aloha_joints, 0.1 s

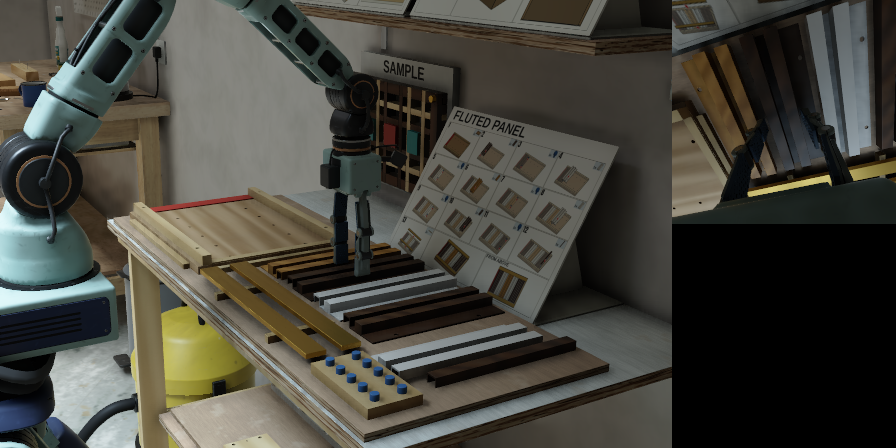R joints 3 31 2 101 -2 47 1, 528 -10 912, 0 0 -100, -1 -100 0, 60. Torso joints 340. Base. Camera -220 -1288 1418, 47 83 -29, 87 -49 0
[0.047, 0.549, 0.039, 1.765, -0.034, 0.827, 0.017, 0.43, 0.340, 0.000, 0.000, 0.000]

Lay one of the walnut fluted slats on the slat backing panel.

[0.054, 0.562, 0.043, 1.778, -0.028, 0.795, 0.010, 0.43, 0.340, 0.000, 0.000, 0.000]
